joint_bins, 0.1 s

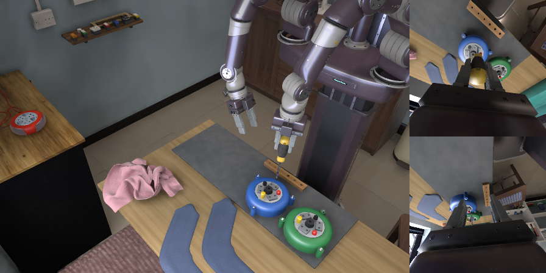R joints 8 25 63 83 65 29 -161, 361 -129 165, -1 45 -89, -100 0 1, 52. L joints -18 27 35 93 1 24 44, 420 70 244, 1 -1 -100, -44 90 -1, 32. Torso joints 870. Base. Camera 1125 474 976, -50 -55 -67, -74 67 0

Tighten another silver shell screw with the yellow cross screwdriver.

128 128 128 128 128 128 128 142 131 127 129 129 126 127 166 40 128 128 128 128
